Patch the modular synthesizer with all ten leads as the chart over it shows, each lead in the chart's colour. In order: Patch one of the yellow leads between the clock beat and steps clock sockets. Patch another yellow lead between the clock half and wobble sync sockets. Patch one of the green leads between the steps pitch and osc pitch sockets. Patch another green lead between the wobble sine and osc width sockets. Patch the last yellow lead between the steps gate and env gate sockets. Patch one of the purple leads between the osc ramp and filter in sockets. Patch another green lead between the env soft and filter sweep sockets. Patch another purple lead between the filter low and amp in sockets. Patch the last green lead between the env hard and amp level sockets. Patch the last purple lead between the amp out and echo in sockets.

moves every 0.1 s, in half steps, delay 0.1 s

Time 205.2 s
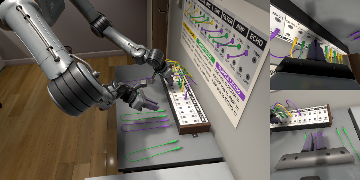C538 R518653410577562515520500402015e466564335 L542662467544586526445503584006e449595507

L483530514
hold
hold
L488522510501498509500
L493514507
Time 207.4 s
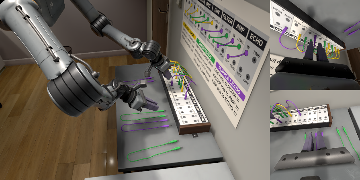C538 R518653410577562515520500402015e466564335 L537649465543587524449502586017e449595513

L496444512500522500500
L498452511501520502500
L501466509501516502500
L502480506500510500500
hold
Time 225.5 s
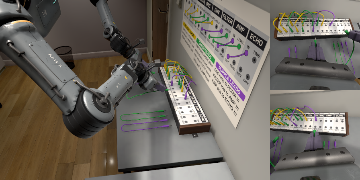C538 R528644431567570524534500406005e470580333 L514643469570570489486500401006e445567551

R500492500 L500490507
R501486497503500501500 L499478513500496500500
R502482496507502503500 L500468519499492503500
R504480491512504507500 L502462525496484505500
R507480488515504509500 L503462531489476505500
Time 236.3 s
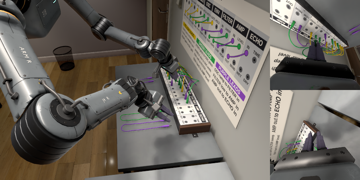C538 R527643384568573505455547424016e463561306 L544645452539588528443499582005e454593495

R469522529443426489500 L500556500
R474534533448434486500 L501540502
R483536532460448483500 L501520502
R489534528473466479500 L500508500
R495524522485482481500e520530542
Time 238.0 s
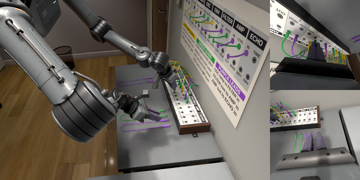C538 R519653395577562515520500402016e474565319 L544659452539588528442499582005e453594491

L498508501
L498506501
hold
hold
L498508501
L498512501
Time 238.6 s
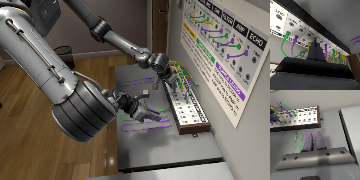C538 R520653395577562515520500402016e474565319 L544659452539587528442499582005e453594491

L497518502
L493522504
L488526508
L485530510
L483534511
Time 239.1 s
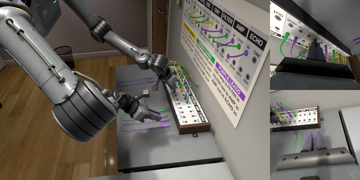C538 R520653395577562515520500402016e474565319 L544661452541587528443500582005e452595491

L483532511
hold
hold
L488522508
L492514505
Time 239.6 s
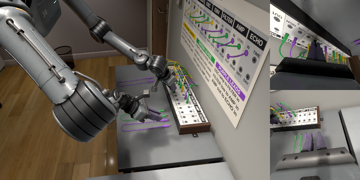C538 R520653395577562515520500402016e474565319 L544662452542586528443501582006e452595492

L497506502
L502498499
hold
hold
hold
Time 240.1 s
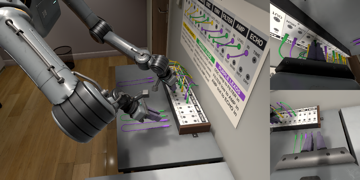C538 R519653395577562515520500402016e474565319 L544662452539588528442499582005e452595490

hold
L502500499500500500511
L502502499
hold
L500502500
L499498498
L495492496
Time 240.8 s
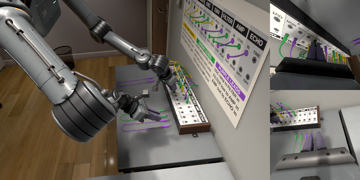C538 R519653395577562515520500402016e474565319 L544662452539588528442499582014e453594490

L487474491
L481456489
L479442490500504500500
L480432494500510500500
L486434500500518500500
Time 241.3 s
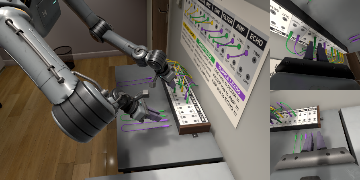C538 R519653395577562515520500402016e474565319 L540650449540588527445499583016e451595496

L493440507500522500500
L499446513500522500500
L501452513500520500500
L501466509500516500500
L502480506500510500500
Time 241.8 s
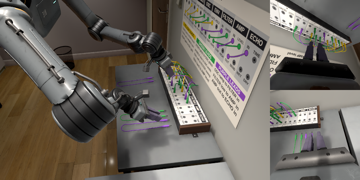C538 R519653395577562515520500402016e474565319 L538635452544588519462500592016e447597502

hold
hold
hold
L500500500
hold
B500507500
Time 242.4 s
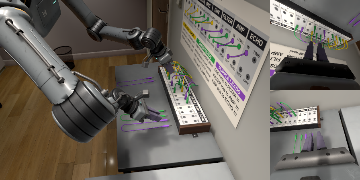C538 R519653395577562515520500402016e474565319 L538634452545588517464500593016e446597502

B500519500
B500532501
B499544501
B499552501
B499558501
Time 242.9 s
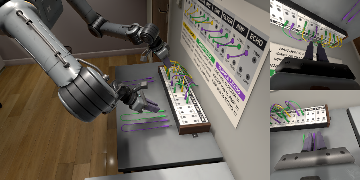C538 R517653414577562515520500402016e472565338 L536634471545588517464500593016e444597521

B499561501
B500561501
B500556501
B499549501
B499540501
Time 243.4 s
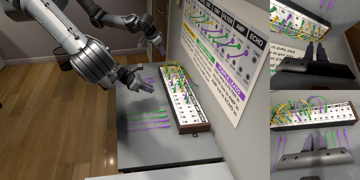C538 R514653447577562516520500402016e469565370 L533633504545588518464500593016e441597553

B500529500
B500515500
hold
hold
hold
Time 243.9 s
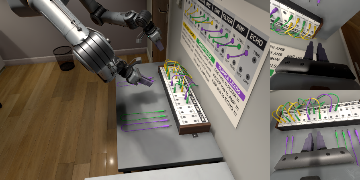C538 R513653454577562516520500402016e469565378 L532634511545588517464500593016e440597561

hold
hold
hold
L500500500500502500500
L500500500503508501500
L497500499508522502500
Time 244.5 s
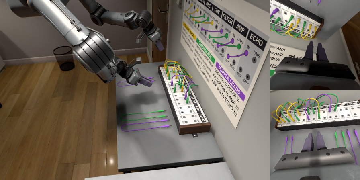C538 R513653454577562516520500402016e469565378 L532634512545588517465499594016e439597561

L496500498513536501500
L493500497522556500500
L491498496528576499500
L488498496534590497500
L485498491541598493500
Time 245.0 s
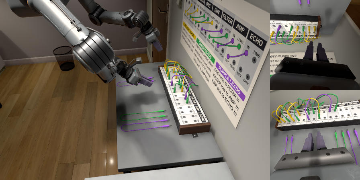C538 R514653454577562516520500402016e469565378 L531633511551586511508483598016e435598565

L483498492543600489500
L481498493542596485500
L479498492543588482500
L477496493544580479500
L479496492545570478500
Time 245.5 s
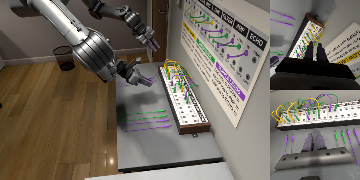C538 R513653455577562516520500402016e469565378 L525633509563577491575443533016e437588587

L479498497547562477500
L479498497547558477500
L476498496549554476500
L476498496550550475500
L476498496552550474500
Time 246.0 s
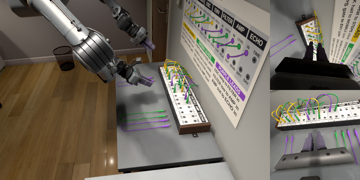C538 R513653455577562516520500402016e469565378 L519632508571568486562429467016e448573597

L476500496553548476500
R503500501 L476502496556544476500
R506500498 L479504492556538476500
R509500499501502497500 L480508491557530478500
R510498501 L483516492559520481500
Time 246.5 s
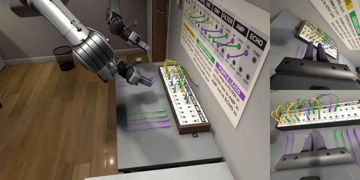C538 R514653455577562516520500402016e469565378 L513631506580558485520450415016e466555591

R510500501500502500500 L487528491557512485500
R512500500499502498500 L490542488547502492500
R510500501501502497500 L491552489536492496500
R508502505 L491562494523488499500
R509502511501502497500 L494568494512488500500
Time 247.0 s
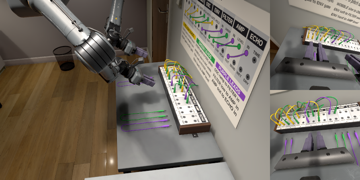C538 R517653455578560514518500402016e469566379 L510642504586551506510496401016e475559565

R507508533 L496572498506488501500
R500518552500502500500 L498572501501492502500
R498526549 L499570503
R498530534 L500564500
R500532514 L498556497500500500500
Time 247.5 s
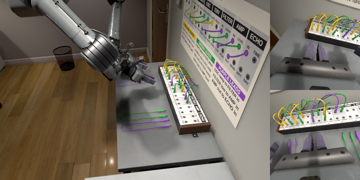C538 R518657465579560513517500401016e471573390 L510661504585550515517500401016e468573559

R500530504 L497546499
R500524500 L500532500
R500514500 L500522500
L500512500
hold
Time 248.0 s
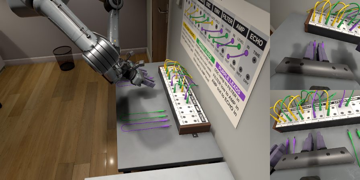C538 R518664466579560513517500401016e470576392 L510671503585550515517500401016e464578556

hold
hold
L503502501
R500500500 L506504501
L510510501500498500500
L512518500
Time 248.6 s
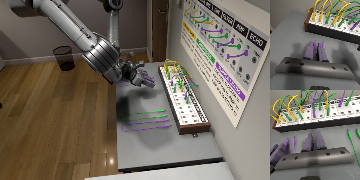C538 R518664466579560513517500401016e470576392 L510672503585550515517500401016e464579556

L509522499
L506522501
L503518501
L501510497
L499504498
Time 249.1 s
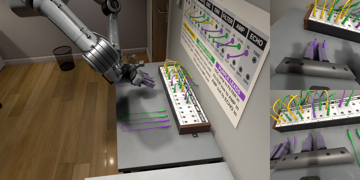C538 R518664466579560513517500401016e470576392 L512677503585550515518500402016e460583553

L500502500500498500500
L501502502500498500484
hold
hold
hold
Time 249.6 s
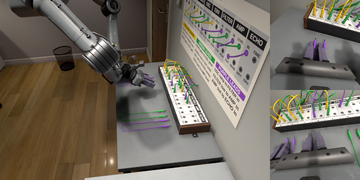C538 R518664466579560513517500401016e470576392 L512678503585550516519500402014e460583553

hold
hold
hold
hold
L500492500
L498480501
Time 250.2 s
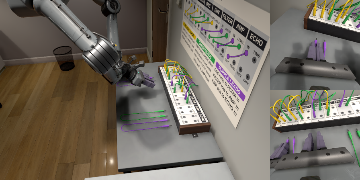C538 R518664466579560513517500401016e470576392 L512678503585550516519500402005e460583553

L498460508499500503500
L496446519499500506500
L490442544497500514500
L480446565497500521500
L473460577496500527500
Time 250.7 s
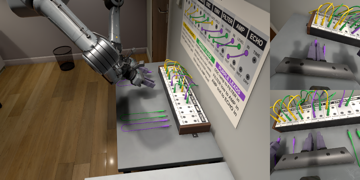C538 R518664466579560513517500401016e470576392 L511667508582556515519499402005e465575565

R499500503 L473478577496500527500
R497500507499502498500 L473492574494500525500
R495500518501506497500 L475502568495500522500
R489500542502512496500 L483504551496500517500e439506560
R484500565500518493500 L491502527498502508500e461506532
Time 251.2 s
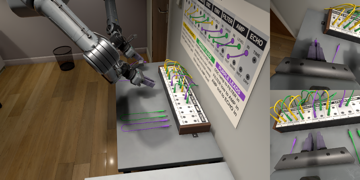C538 R518664468580559512515500401016e470577394 L503661528566574512519500402005e451571596

R483502575499520491500 L496502512499500503500e484502512
R481508578499522491500 Le497500502
R482516576500522493500
R481524571500518493500 L500500500
R487526546498512494500
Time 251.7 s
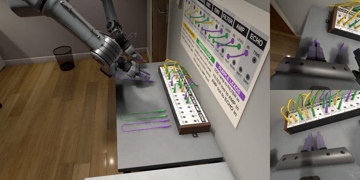C538 R513666488585553496496500400016e468587422 L502661532563577512519499402005e446572600

R492526524499508498500
R498520508500504500500
R499514503
hold
hold
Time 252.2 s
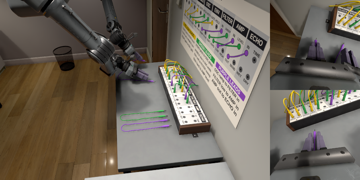C538 R511672495586551490489499401016e461592434 L502661532563577512519499402005e446572600

hold
R503502501500502500500
R506504501500506500500
R508508505500510500500
R510516505500512500500
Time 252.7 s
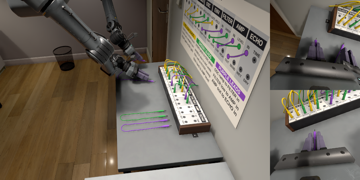C538 R512672495585551488486499401016e460592435 L502661532563577512519499402005e446572600

R509520504500510500500
R506522501500506500500
R503518501
R499512498
hold
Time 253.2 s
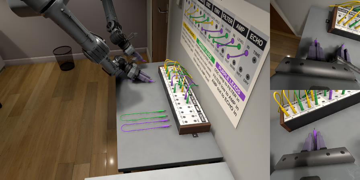C538 R513678495584551482480499402016e454595441 L502661532563577512519499402005e446572600

R502502499
R502502499500502500484
hold
hold
hold
hold
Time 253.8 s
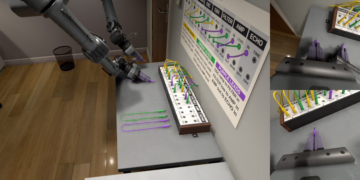C538 R514678496584551482479500402005e453595442 L502661532563577512519499402005e446572600

hold
hold
hold
R499494498 L500496500
R499484498499496503500 L500490500500502500500
R503458501500490504500 L501478502500506500500
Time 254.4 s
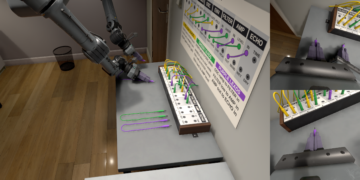C538 R513676496584551483480499402005e455595440 L502660532563577511518499402005e446571601

R504436500502482506500 L501468502501512497500
R502424499501472513500 L502460503501518494500
R499418498501464516500 L502458506500522493500
R499414498499460517500 L500458504500522493500
R497418499499460517500 L500458504500522493500
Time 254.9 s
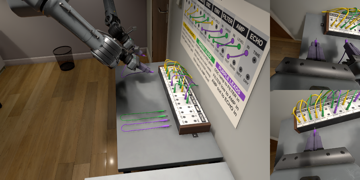C538 R513655495578562506508499400005e470584415 L502649533568573500501499400005e448560607

R498430501499462517500 L500466504500522493500
R498450501498466515500 L500474504500520493500
R499472498499476510500 L500486504500514496500
R500490496500488504500 L501496502499508498500
hold
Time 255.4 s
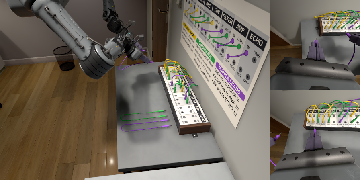C538 R513644495567570523533500406005e464583396 L502643534570570490486500401005e447554611

R500500500500498500500
hold
hold
hold
hold
hold
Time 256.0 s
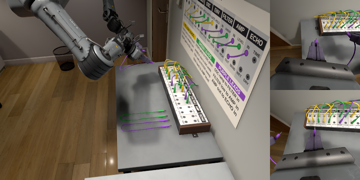C538 R513643495567570524534500406005e464583395 L502643534570570489486499401005e447553612

hold
B500497500
B500489500
B500478500
B500467500
B500458500
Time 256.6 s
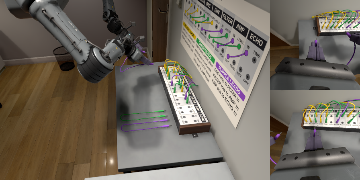C538 R514644486567570524534500406005e465583386 L503643526570570489486499401005e448553603

B501450500
B501443499
B500438499
B500436500
B501436500
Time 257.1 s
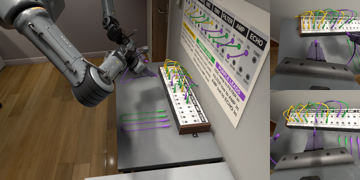C538 R517643458567570524534500406005e467583362 L506643497570570489485499401005e451553578

R501500502 B501437500
B500440500
B500445500
B500453500
B500462500
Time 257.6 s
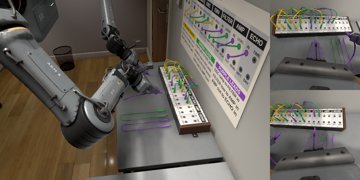C538 R520644424567570524534500406005e470583327 L510644464570570489486499401005e454553544

B500471500
B501481499
hold
hold
hold
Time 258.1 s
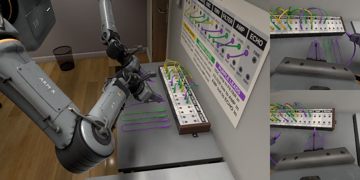C538 R522644413567570524534500406005e472583313 L511643452570570489485499401005e456553530

hold
hold
hold
hold
Re510492501
Re532472501
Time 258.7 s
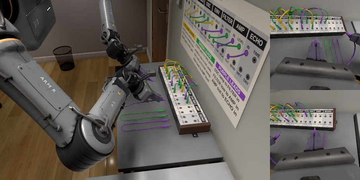C538 R522644414567570524534500406005e472583314 L511643453570570489485499401005e456553531

Re545458504
Re549454509
Re546454513
Re543454515
Re541454519
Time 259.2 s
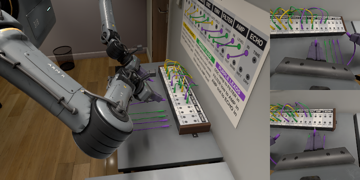C538 R522644413567570524534500406005e484572316 L511644453570570489485499401005e456554530

Re539454525
Re537454529
Re535452532
Re533452536
R500498500e526460533 L499498503
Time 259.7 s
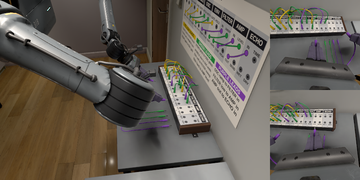C538 R522644414567570524534500406005e495558323 L511643453570570489485499401005e456553530

R500492500e512480511 L500488507
R500484500504506502500e497502492 L500474514498496497500
R504476500510514505500 L500460526496486493500e473494522
R508476502520524509500 L503452538489474490500e460504523
R514482500532540513500 L510450548478456488500
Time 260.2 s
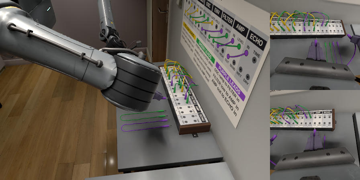C538 R522639414567571523527506404005e496556323 L511637457573568492493497400005e450552535

R522490500542554518500 L518456558464440485500
R529496501549566521500 L525474562452424483500
R534500502553574521500 L532490565442414483500
R539502501553578521500 L540498562434412483500
R542500502554580518500 L546500561433416481500
